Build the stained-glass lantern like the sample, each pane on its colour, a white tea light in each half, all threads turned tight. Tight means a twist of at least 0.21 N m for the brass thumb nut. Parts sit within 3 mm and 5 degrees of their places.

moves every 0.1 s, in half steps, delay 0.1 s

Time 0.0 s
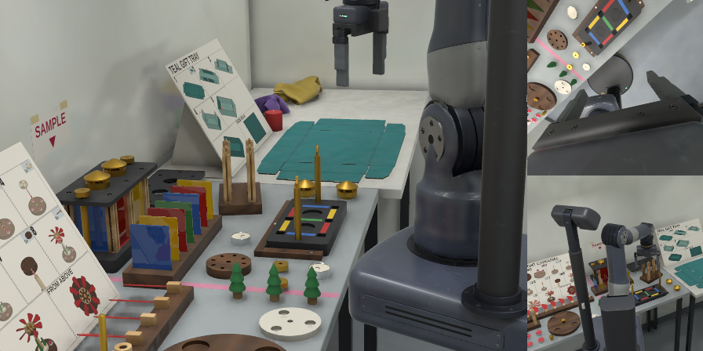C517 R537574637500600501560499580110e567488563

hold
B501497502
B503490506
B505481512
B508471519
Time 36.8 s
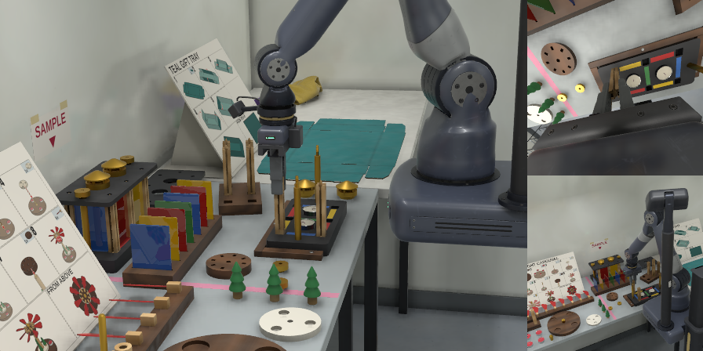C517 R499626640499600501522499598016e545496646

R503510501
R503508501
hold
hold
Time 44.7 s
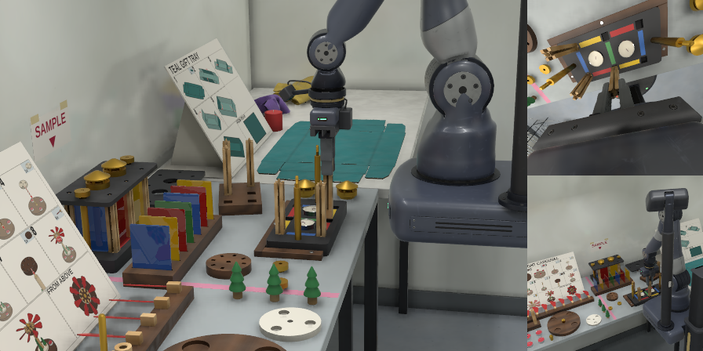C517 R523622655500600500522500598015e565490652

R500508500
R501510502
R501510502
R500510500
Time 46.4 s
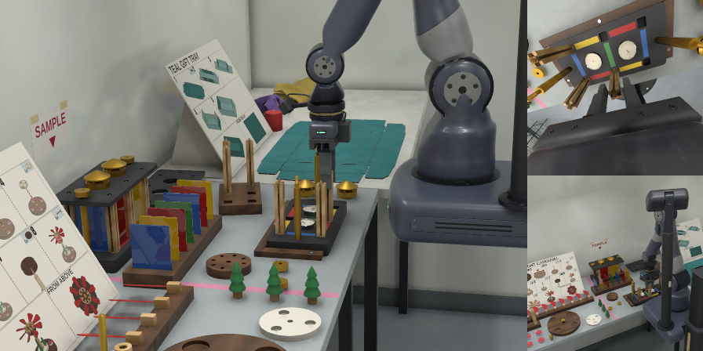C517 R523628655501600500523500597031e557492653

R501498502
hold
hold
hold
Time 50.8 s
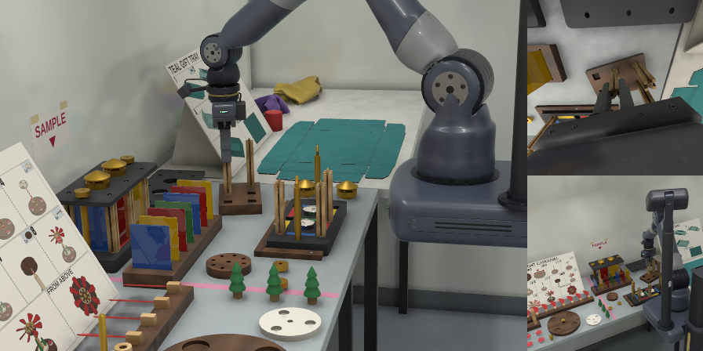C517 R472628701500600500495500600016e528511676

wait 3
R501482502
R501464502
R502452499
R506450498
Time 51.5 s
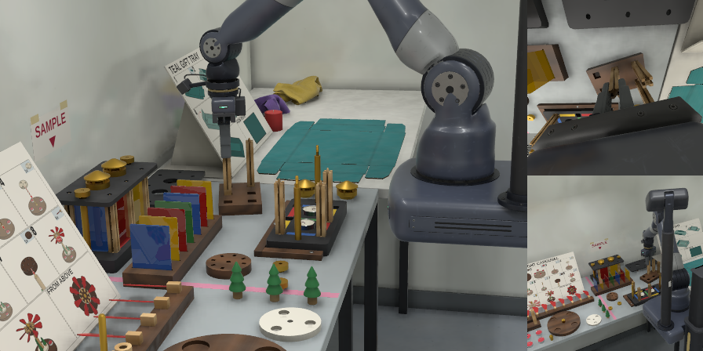C517 R472624701500600500495500600015e530509676

R522448490500502500500
R540444483500506500500
R565430469500510500500
R583418460500512500500
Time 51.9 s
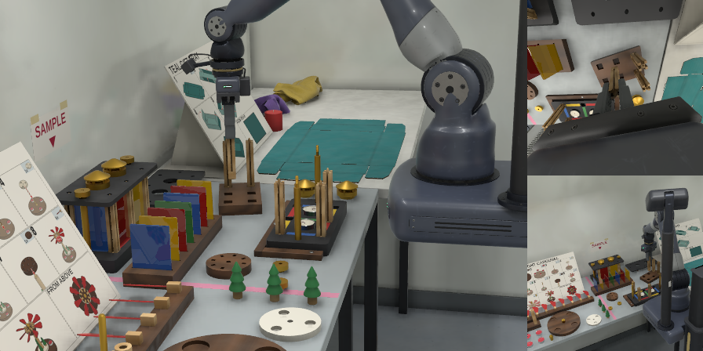C517 R476613699499600500497500600015e538503672

R594416456500512500500
R604418452499514498500
R609428448499514498500
R609442448499514498500
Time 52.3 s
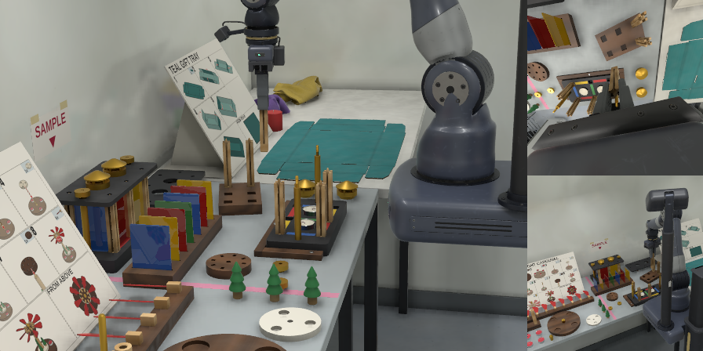C517 R496595690499600500507500600015e561491661

R605468450500514500500
R598496454500514500500
R580532463499512498500
R560566471499508498500
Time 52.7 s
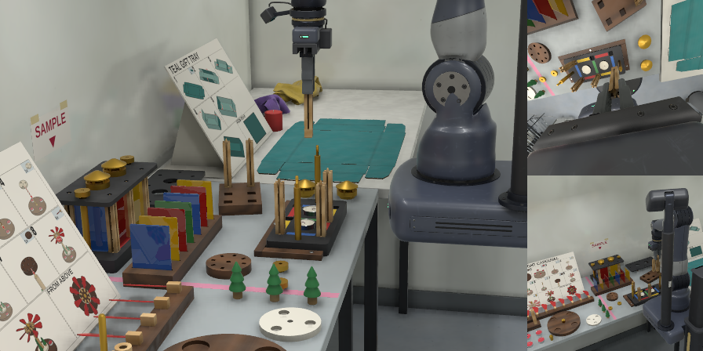C517 R518588679498600501517499599015e586488650

R538602481499506498500
R522620492
R509610496
R502586499
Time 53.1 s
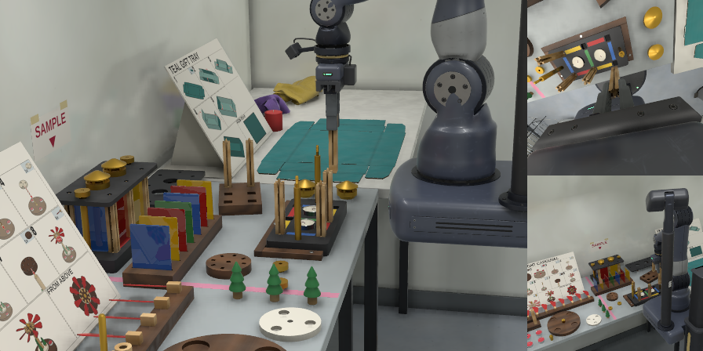C517 R527608674500600500522500598015e581488652

R500552500
R501524502
hold
hold
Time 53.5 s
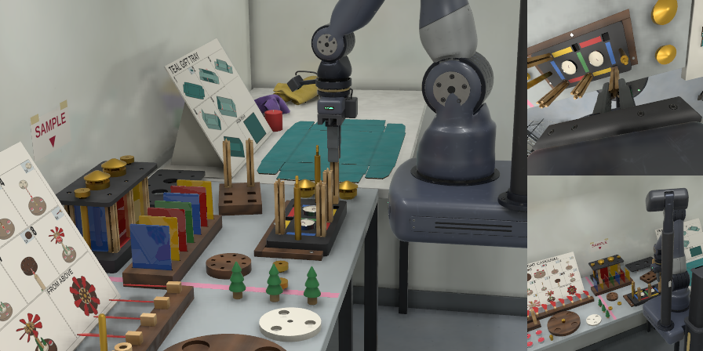C517 R527621674500600500522500598015e567490658

R500500500
R500500500
hold
R500502500
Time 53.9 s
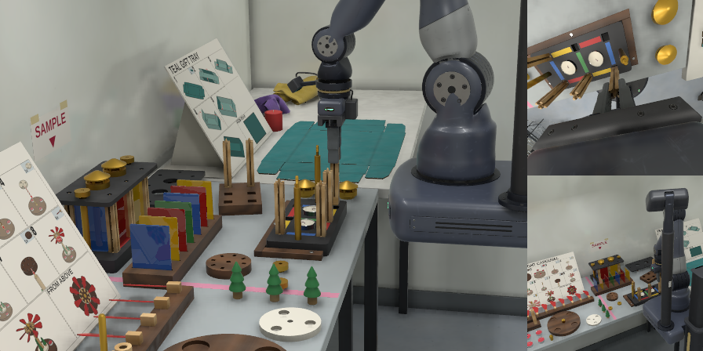C517 R527621674500600500522500598015e567490658

R498504501500502500500
R498508501
R501510502
R503510501
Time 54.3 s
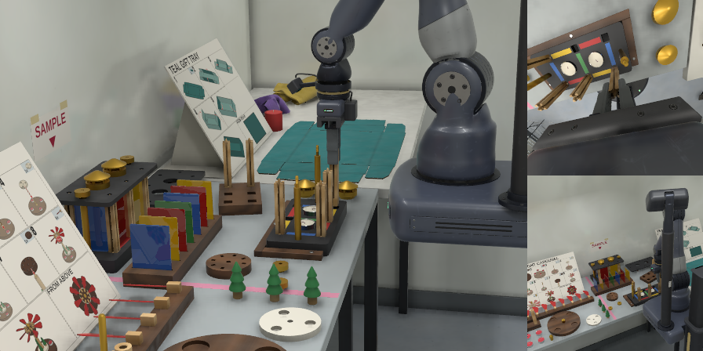C517 R527622674500600500523500597015e565490658

R502510499
R500510500
R500510500
R500510500
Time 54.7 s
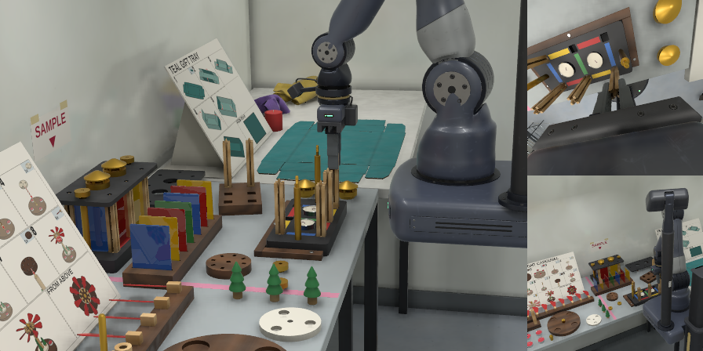C517 R527625674500600501523500597016e563491660

R500510500
R500510500
R501510502
hold
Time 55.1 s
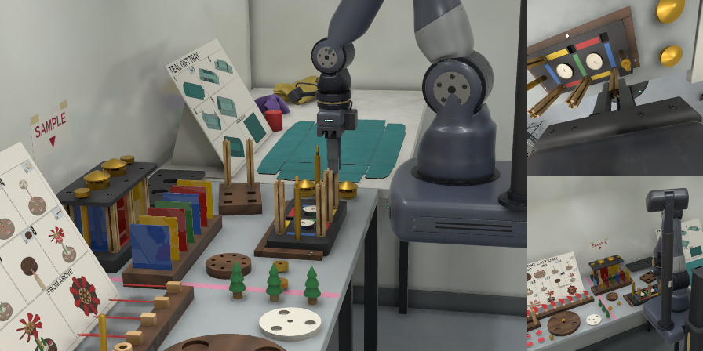C517 R527627674500600501523500597016e560492661

hold
R500500500
hold
hold
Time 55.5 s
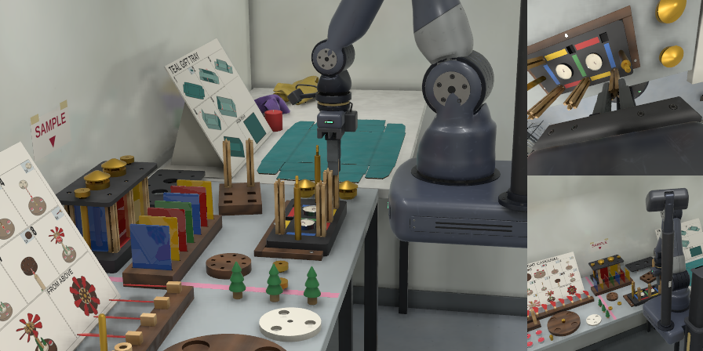C517 R527628674500600500523500597016e559492661

hold
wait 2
R500500500500500500515
hold
hold
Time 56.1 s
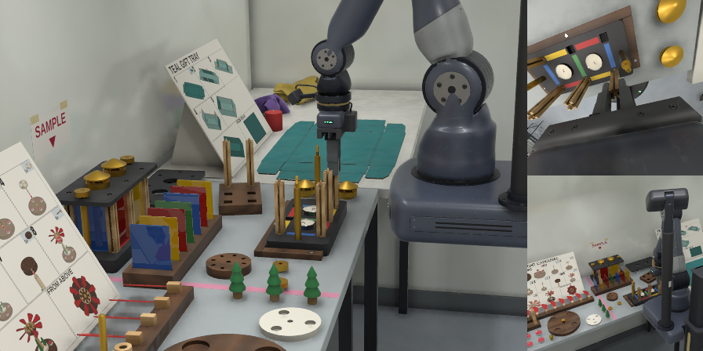C517 R527628674500600501523500597021e559492661

hold
hold
hold
hold
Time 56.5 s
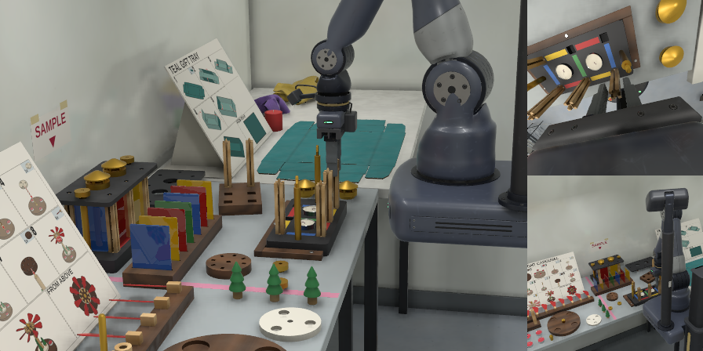C517 R527628674500600501523500597030e559492661

hold
hold
hold
hold
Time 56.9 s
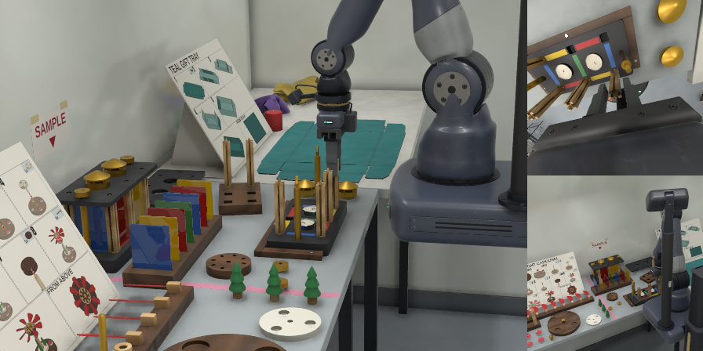C517 R527628674500600501523500597030e559492661

R501486502
R499468503
R493442509498498501500
R481422518498496501500
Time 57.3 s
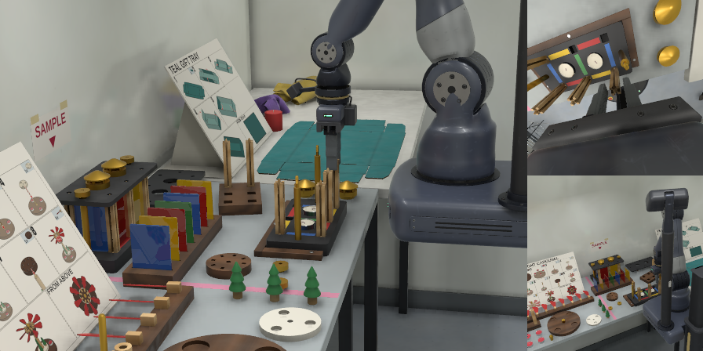C517 R527623674500600500522500597030e563491660

R464422535500494500500
R446436550500490500503
R427458566499486498500
R416478577499484498500
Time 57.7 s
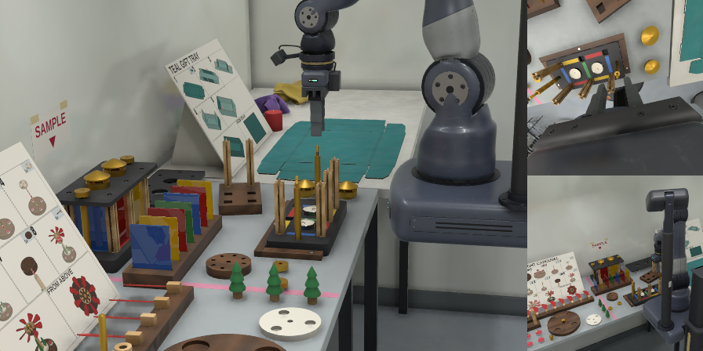C517 R518608683499600500516500599033e572489656

R412500583500484500500
R410516585501484502500
R413528582503484501500
R418536576503486501500
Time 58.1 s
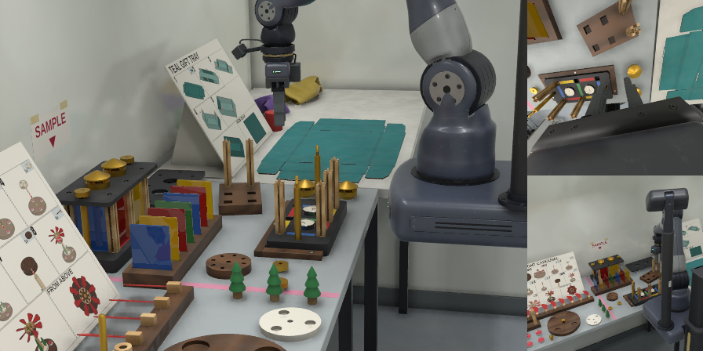C517 R499608701500600499504501600033e556494667

R430538565500488500500
R446534550500490500500
R468522529501494502500
R485512512
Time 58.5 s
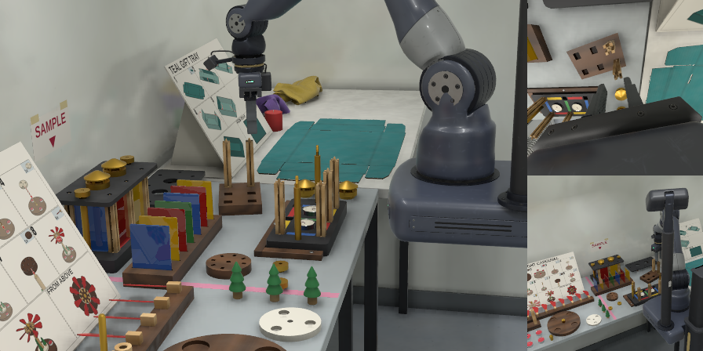C517 R485616714501600499496501600033e541503678

hold
hold
hold
hold
R503510501
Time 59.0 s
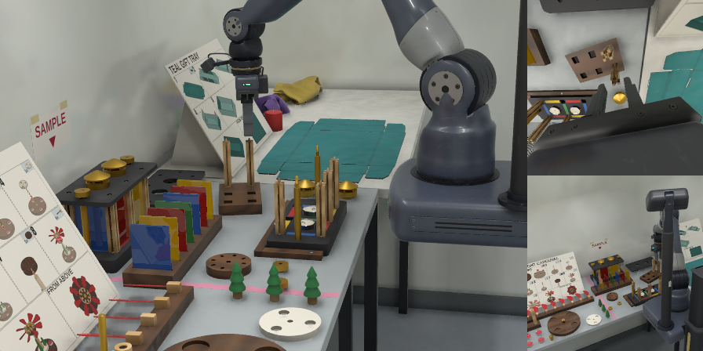C517 R484617715500600500495500600033e539505680

R503522501
R502534499
R502542499
R502538499
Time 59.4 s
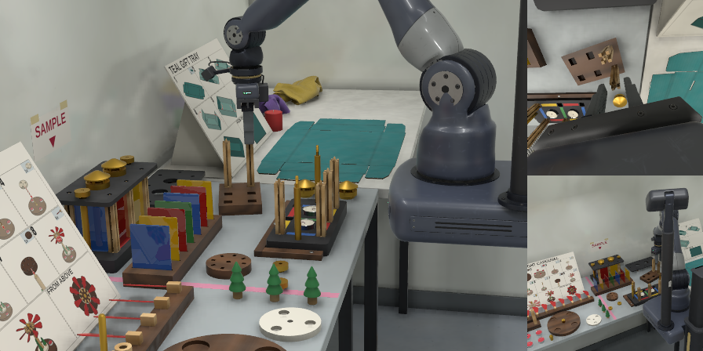C517 R484622715500600500495500600033e537506681

R502528499
R502512499
hold
hold
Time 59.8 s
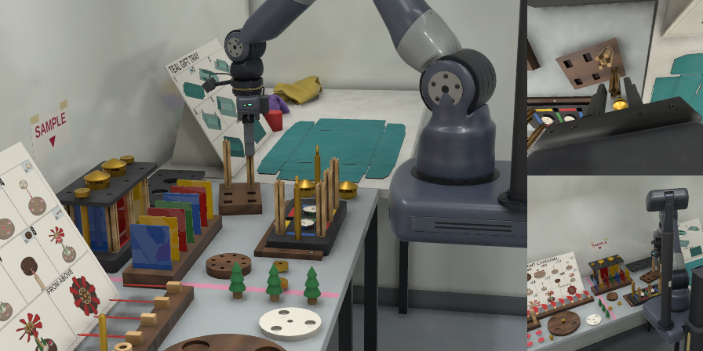C517 R484628715500600500495500600033e534509683

R502498499500500500467
hold
hold
R500500500
hold
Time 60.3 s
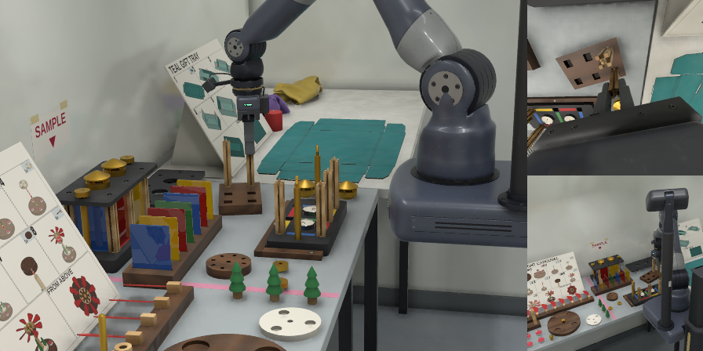C517 R484627715500600500495500600016e534509683

hold
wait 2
R503484501
R502466499
R502460495
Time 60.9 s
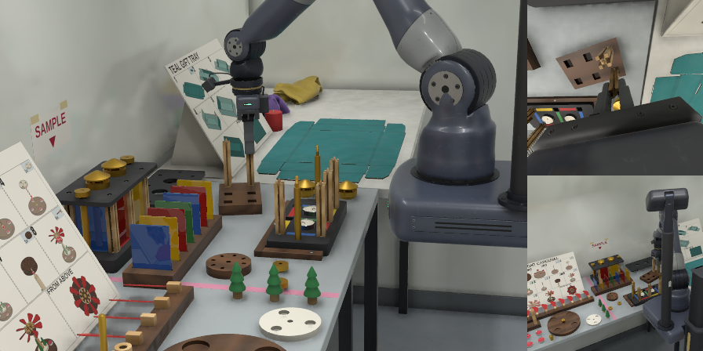C517 R484626715500600500495500600015e535508683

R506466487500502500500
R517478461500506500500
R527486430500510500500
R537492400500512500500
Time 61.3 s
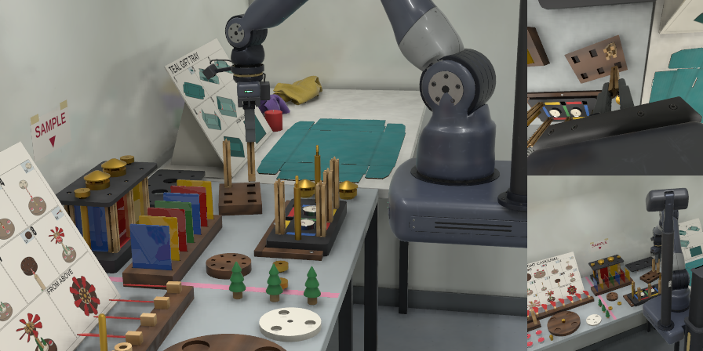C517 R486620711500600500497500600015e539504678

R545496382500516500500
R550498372500518500500
R549500375500518500500
R548502377500518500500
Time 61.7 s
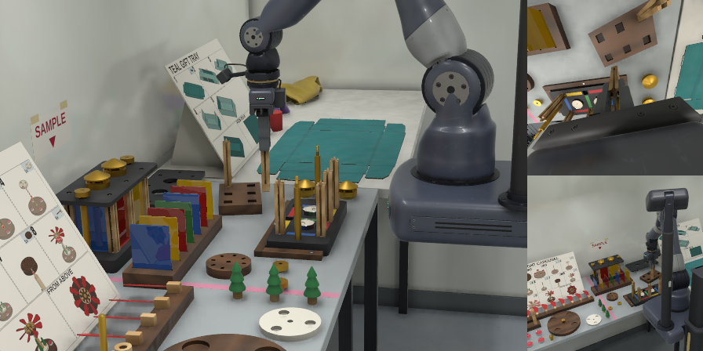C517 R494619687500600501509499600015e547497666

R543502388498516501500
R532504415498512501500
R523508442498508501500
R511510472
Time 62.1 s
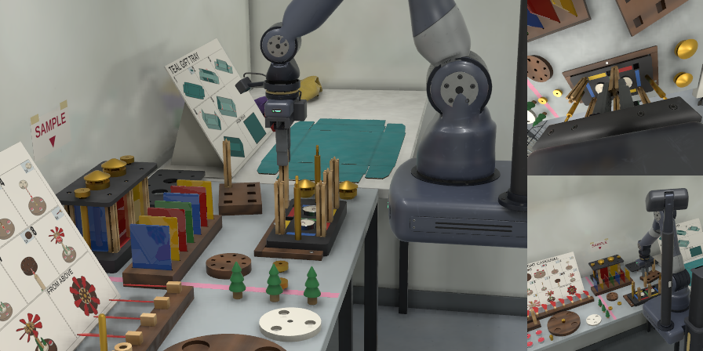C517 R503619663499600501520499598015e553493656

R503510492
hold
hold
hold
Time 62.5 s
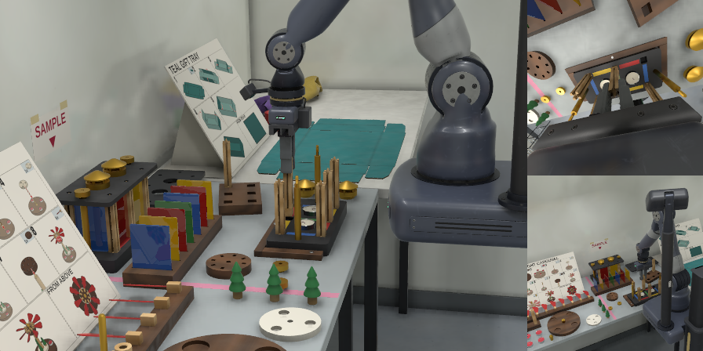C517 R504621659499600500522500598015e553493654

R501500502
R501504502499500498500
R501508502
R500508500
R500508500
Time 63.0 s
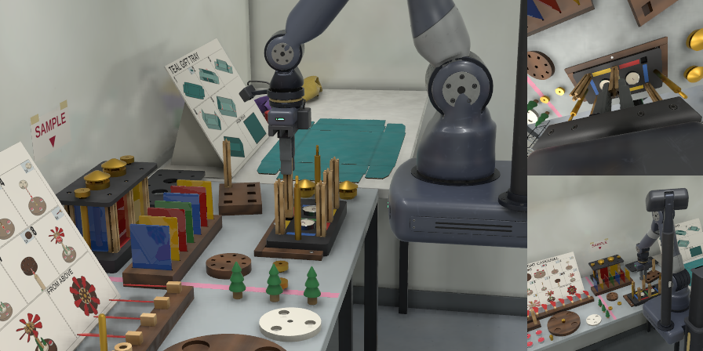C517 R504622659500600500522500598015e551494655

R503510501
R503510501
R500510500
R500510500
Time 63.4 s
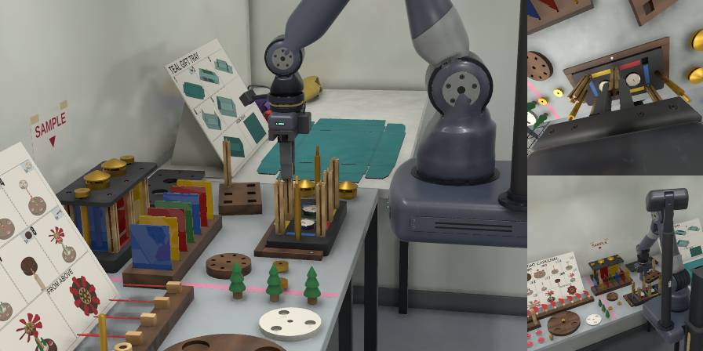C517 R504625659500600500522500598016e549495655

R501510502
R501510502
R500510500
R500508500
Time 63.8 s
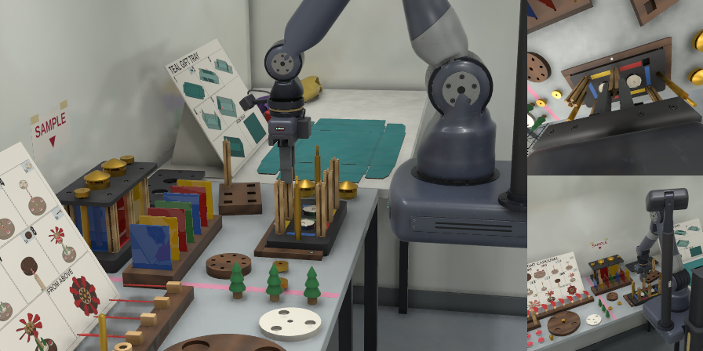C517 R504627659500600500522500598015e547496655

hold
hold
R503500501500502500515
hold
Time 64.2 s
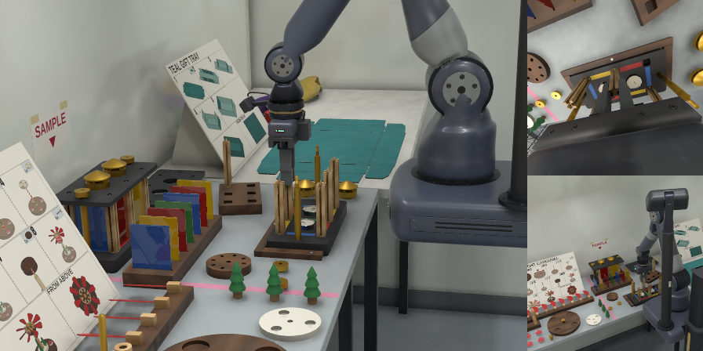C517 R504628659500600500522500598015e546496655

R501500502500500500500
hold
R500498500
hold
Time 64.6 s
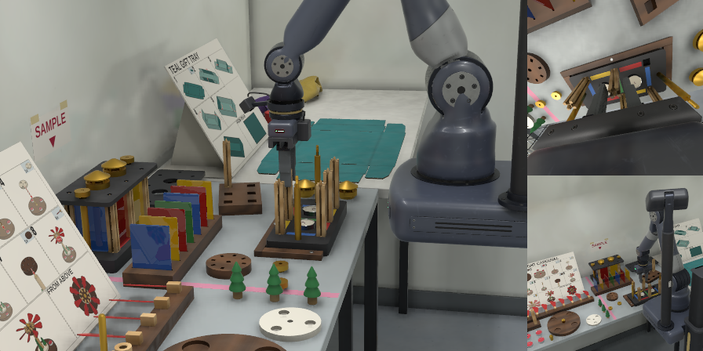C517 R504628659500600500522500598031e546496655

hold
hold
hold
hold
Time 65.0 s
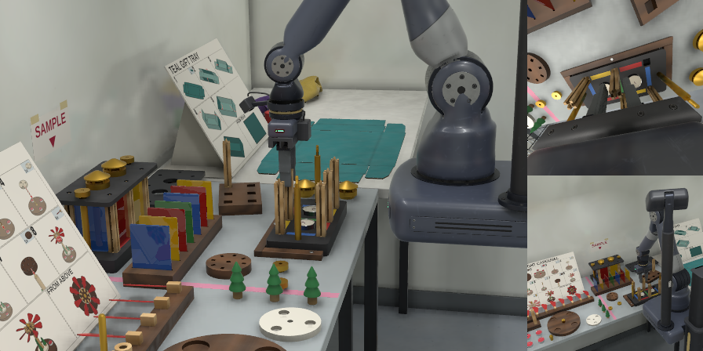C517 R504628659500600500522500598031e546496655

hold
R503484501
R503466501
R500454500
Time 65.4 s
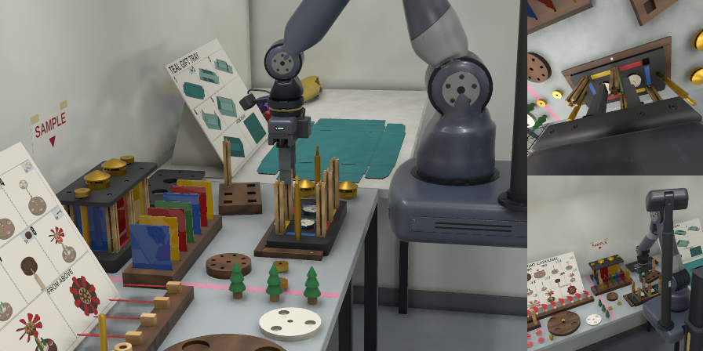C517 R504625659500600500522500598031e548495655

R499450503
R492462518500498500500
R480480538500494500500
R460492564500490500500
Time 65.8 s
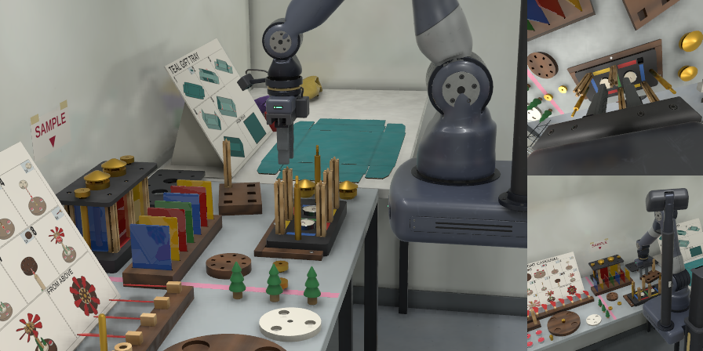C517 R503616662500600500521500598031e556492655

R446494589500488500503
R439494604500486500500
R435494610500484500500
R433496611500484500500
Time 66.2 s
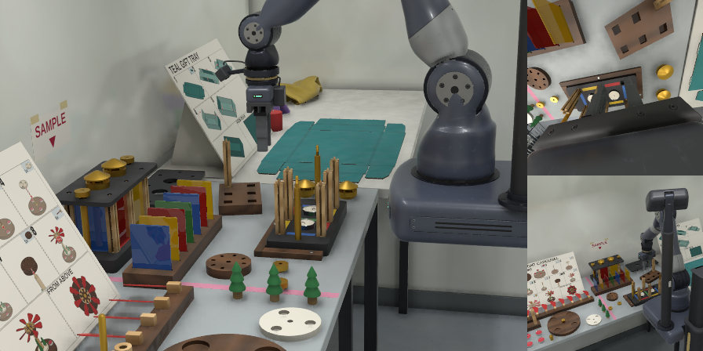C517 R491615681500600500511500599034e549495662

R433496611501484502500
R437498605503484501500
R443500598503486501500
R457504574500490500500
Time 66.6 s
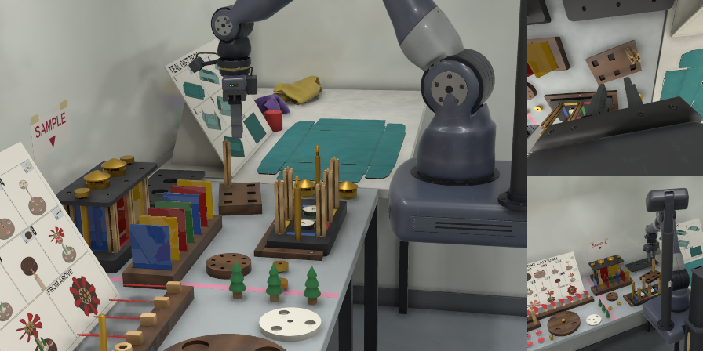C517 R477614705500600500499500600034e538503674

R472506549500492500500
R486508525
R496508506
hold
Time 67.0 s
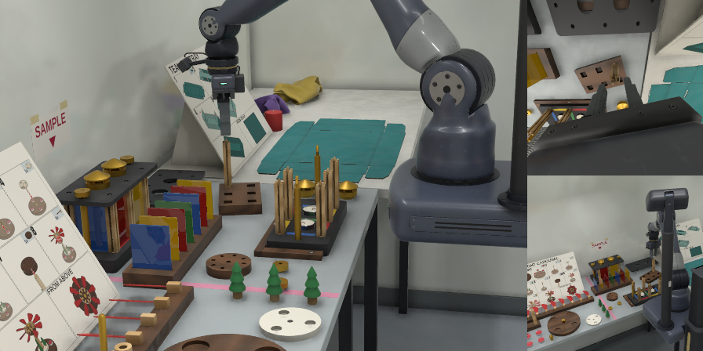C517 R471616714501600499495501600034e532509681

R502500499
hold
hold
R502510499
R502524499
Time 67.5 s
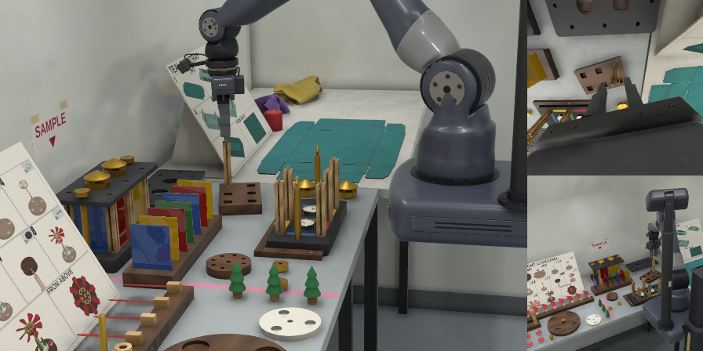C517 R471617714500600500495500600034e532510681

R502536499
R502540499
R502538499
R502528499
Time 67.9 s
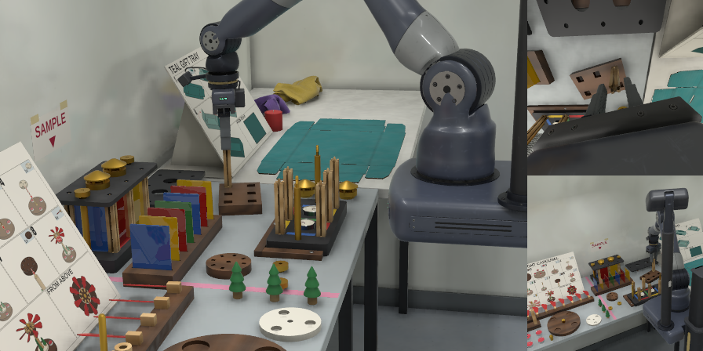C517 R471625714500600500495500600034e529512682

R502514499
hold
hold
R502498499501500502467
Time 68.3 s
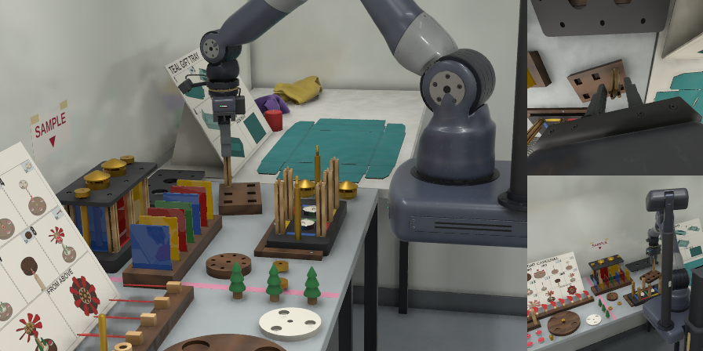C517 R471628714500600500495500600034e527514683

hold
hold
hold
hold
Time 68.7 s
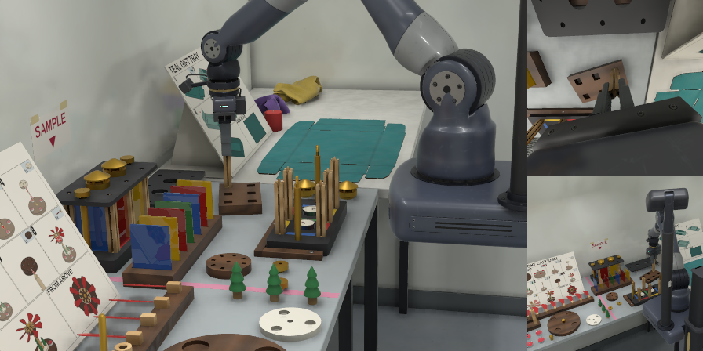C517 R471628714500600500495500600016e528514683

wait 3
R502486499
R502472499
R502462499
R507462495500502500500
